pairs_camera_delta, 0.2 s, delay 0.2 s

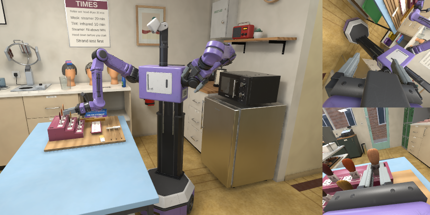R -620 29 1332, -94 24 -23, -29 -26 92, 21. L 146 -126 1023, -37 53 77, -57 -78 27, 94. Base. Camera 516, 1 -96 -27

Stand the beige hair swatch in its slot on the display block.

R: position x=-1 y=+13 z=+3 rotation rx=+0.0 ry=+0.0 rz=-0.1 grip=-21 | L: position x=-1 y=+0 z=+0 | base forward=+0 left=+0 turn_left=+0.0
